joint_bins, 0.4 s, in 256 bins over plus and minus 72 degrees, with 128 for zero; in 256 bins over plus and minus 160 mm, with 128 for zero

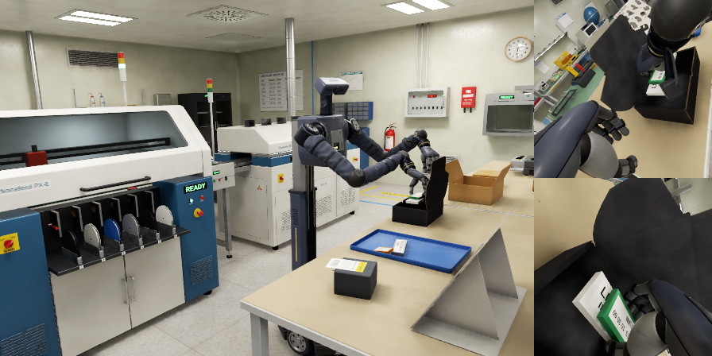R joints 51 -3 -65 83 -6 -107 43, 567 8 960, 7 -49 -87, 100 4 6, 50, tips 16 16 124, 21 83 125, 4 79 125, -13 74 121, -27 88 110. L joints 28 45 -10 110 70 -80 -16, 527 255 1042, 9 -10 -99, -71 70 -14, 30, tips 15 -24 124, 21 -69 125, 4 -70 125, -12 -69 122, -28 -72 109. Torso joints 761. Base. Camera 1191 -1885 1428, -63 75 -19, 77 64 -3

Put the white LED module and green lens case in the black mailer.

128 129 116 118 133 138 141 95 127 128 128 129 128 129 128 128 127 128 128 128 128 128 128 128 128 128 128 128 128 128 79 128 128 128 128 128 128 128 128 128 128 128 128 128 128 128 128 128 128 128
